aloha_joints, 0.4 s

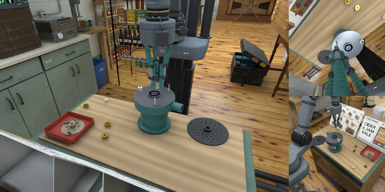R joints -14 6 25 92 -21 76 -14, 584 88 1064, -1 1 -100, 0 -100 -1, 16. Torso joints 807. Base. Camera 1078 255 1334, -78 -34 -52, -38 92 -2
[-0.240, 0.109, 0.430, 1.599, -0.361, 1.319, -0.242, 0.13, 0.807, 0.000, 0.000, 0.000]

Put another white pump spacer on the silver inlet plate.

[-0.232, 0.113, 0.436, 1.600, -0.362, 1.307, -0.247, 0.08, 0.807, 0.000, 0.000, 0.000]
